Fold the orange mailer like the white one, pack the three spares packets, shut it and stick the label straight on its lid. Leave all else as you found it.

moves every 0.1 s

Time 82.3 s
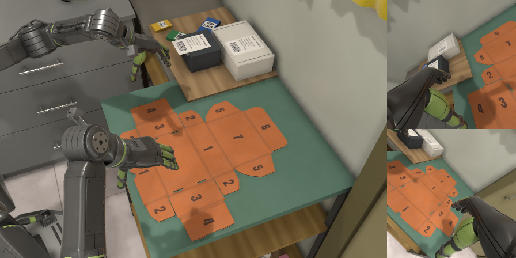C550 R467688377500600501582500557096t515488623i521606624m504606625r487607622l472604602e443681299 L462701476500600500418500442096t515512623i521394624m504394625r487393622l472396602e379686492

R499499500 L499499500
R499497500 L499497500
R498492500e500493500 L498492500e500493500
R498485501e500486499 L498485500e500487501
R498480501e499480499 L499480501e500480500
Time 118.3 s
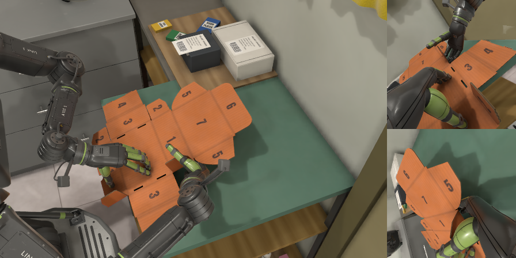C550 R488718411449506586554580527096t515489623i521604625m504604625r487605622l472603603e440700313 L449736405533595499407532484096t515508624i521396625m504394625r487393622l472395602e399702477

L503504503493500517500e503493506
Ri501499500 L503505503493500518500
L504505503494500520500
Ri502498501 L503504503495501521500
L501503502496501517500t500502500m500501502
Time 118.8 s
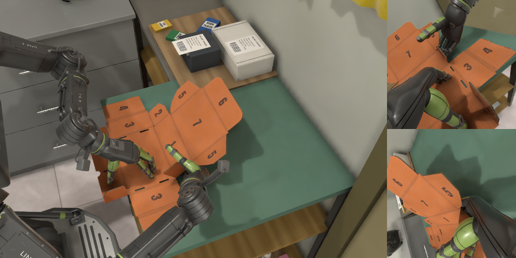C550 R487719411449505586553580527096t515489623i520606624m504604625r487605622l472603603e440700313 L450736405502599489402500482096t515511623i521396625m503393624r487393622l472395602e401698479

R500497501500500499500i502497501 L499504501497500510500i500498499
Lm501500502
Ri501497501 L497507501m501500502
Lm501500503
R499499500500500500500 L499499500500500500500
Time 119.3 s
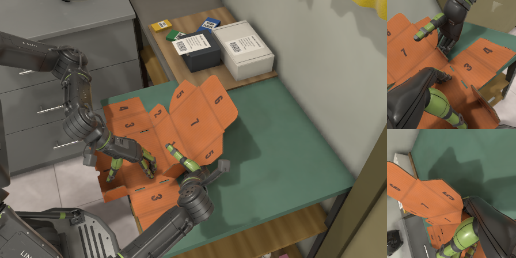C550 R488718411449505586553580527096t515489623i522604625m504604625r487605622l472603603e440700313 L451735405497599487402495481096t515512623i521398625m503394625r487393622l472395602e402697479

hold
Lm501500501
Ri500499500 Lm501499500
hold
L498503501m501498499
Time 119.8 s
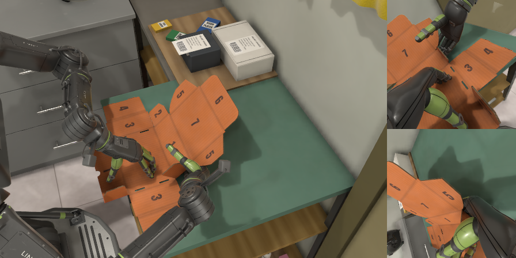C550 R488718411449505586553580527096t515489623i522603625m504604625r487605622l472603603e440700313 L451735405498599488402496481096t515512623i521398626m504394626r487393622l472395602e402697478

R499499500499501499500i499499500 L497506501498501504500
R499498500499501498500i499497500 L495508501498501506500
Ri499496501 L495508501498501505500
Ri499493502
R500499501i500492502
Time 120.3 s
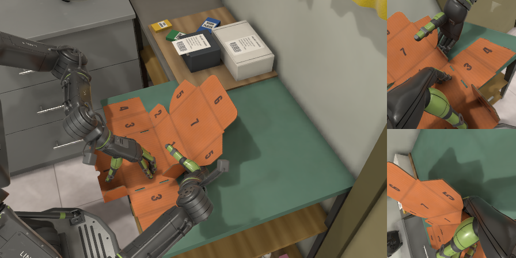C550 R488718411449506586554580527096t515489623i520599626m504604625r487605622l472603603e440700313 L450735405496599486402494482096t515512623i521398626m504392624r487393622l472395602e402698479

Ri500492502 Lm500502502
hold
Ri500494501 Lm500502502
Ri500496501 Lm500503502
Ri500496501 L497509501
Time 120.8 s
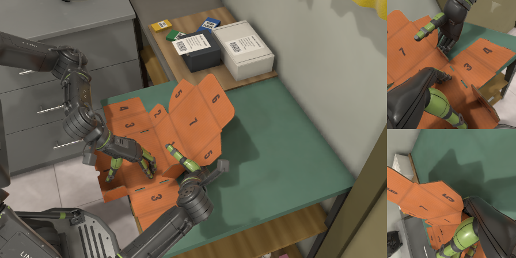C550 R488718411449506586554580526095t515489623i520595627m504604625r487605622l472603603e440700313 L450735405497599486402494482096t515512623i521398626m504392624r487393622l472395602e402698479

L497511501
Ri500498500 Lm501503503
Ri500499500 L496512501
L496512501499501506500
Ri500497501
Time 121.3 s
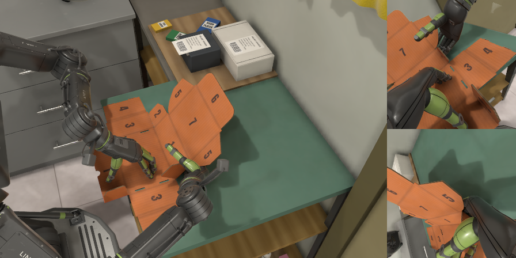C550 R488718411449506586554580526095t515489623i520595627m504604625r487605622l472603603e440700313 L450735405498599487402495482096t515512623i521398625m504393625r487393622l472395602e401698479

hold
Ri501498500 Lm500503503
R499499500i501501500m500501501r500501500l500501500
R494497498502499495500t500490495i501516495m500513494r500513494l501508495 Lm500504503
R488495495504498490500t500482491i500536482m500524485r500522486l498521482 L496513501
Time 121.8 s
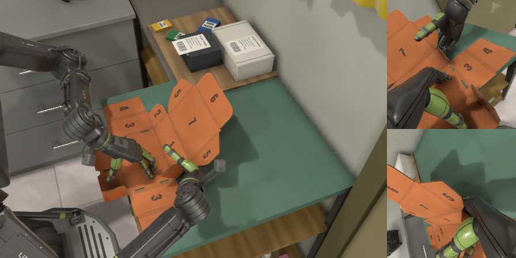C550 R486717410449507586558576529096t515484621i521606624m504612622r487613619l473607601e439700312 L451735405498599487402496482096t515512623i521398625m504393625r487393622l472395602e402698479

R485495494505498490500t501477485i500535479m500520486r500518487l497520482
R486497494504499492500t499484487i499521483
R488498495504499493500t499492493i500512487m500505495r500507494
R489499496504499493500t500496495i500505492l499503496 Lm501504502
R487500494506499489500t500499498i500501497
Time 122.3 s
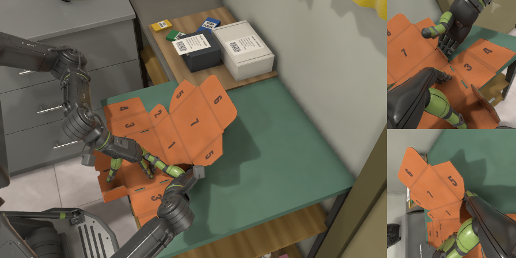C550 R479716407448508585569563536096t515464607i520639598m504630608r487630605l470622587e432702305 L450735405498599487402496482096t515512623i521398625m504393625r487393622l472395602e402698479

R485502492508498485500i501496502
R484504491510497483500i501495504
R484505492511497482500i501494506
R485506492510498483500i500493507
R486507494509498485500i500493507
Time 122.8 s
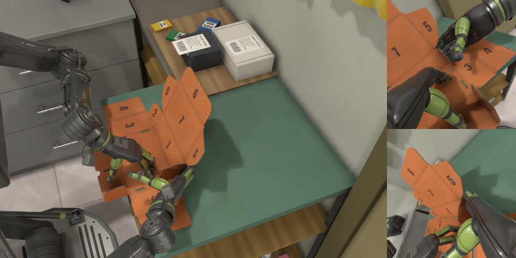C550 R471719402447511584582531547096t515464606i522634603m504631608r487631604l470623586e418708301 L450735405498599487402496482096t515512623i521398625m504393625r487393622l472395602e401698479

R487508495509498486500i500493506
R487509496509497487500i499494506
R488510497509497487500i499494505 Lm501505503
R488511498509497487500
R489514500506498491500i498494504
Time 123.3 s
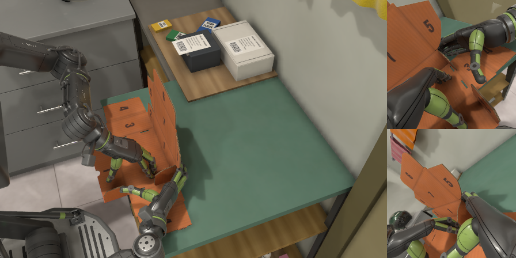C550 R465724400448511584585501553096t515464606i522630607m504630608r487631604l470623586e406715306 L450735405498599487402496482096t515512623i521398625m504393625r487393622l472395602e402698479

R492518501
R495514502
Lm500506503
hold
Ri496496502
hold
R499505502
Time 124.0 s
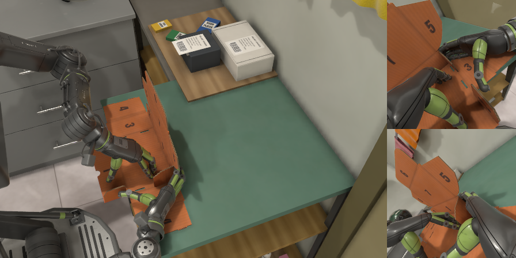C550 R464728400448511585585498553096t515464606i523629607m504630608r487631604l470623586e403717309 L450735405498599487402496482096t515512623i521398625m504393625r487393622l472395602e401698479

R499508501i496496502 Lm500507504
R499510501i496497502l500501498
R498512501 Lm500507503
R499513501 Lm500508503
R499514501 L498514501
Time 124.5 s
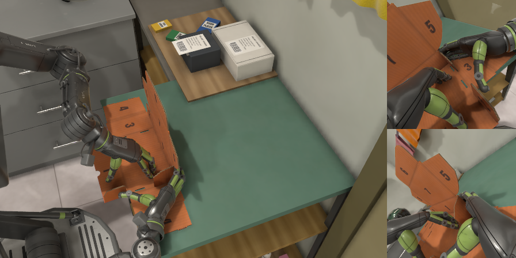C550 R464729400448513584585496553096t515464606i521630607m504630608r487631604l471622587e404718309 L450735405498599487402496482096t515512623i521398625m504392626r487393622l472395602e401698479

R499515501i496496503l499503497 Lm500509502
R499515501501498506500l498503496
Rl498503496
Rl497505493 L498514501
Rl497506492 Lm500510503
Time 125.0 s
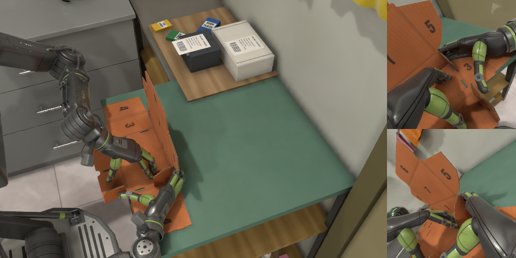C550 R463729400448515584585495553096t515464606i520631606m504630608r487631604l470623586e404718309 L450735405499599487402496482096t515512623i521397625m504392625r487393622l472395602e401698479

Ri497494504 L497514501
hold
R499512503i498494504 L496513504m500510503
R498510507i498494504 L496512508
R497508512i498494504 L495511513m499511503
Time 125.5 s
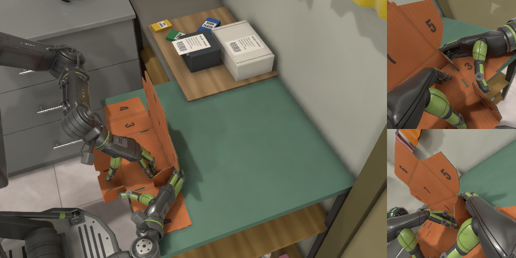C550 R464729401449516585585496552096t515464606i520630607m504630608r487631604l469626582e403718309 L450735406498599487402496483096t515512623i521397625m507392625r487393622l472395602e401698480

R495508518i498494504 L493510517499499507500
R492507523l498502497 L492510521m497511503
R490507526 L493510523m494511502
R489506528i501495504l499501499 L493510524
R487506529i502495504l499499502 L492510524m492510502
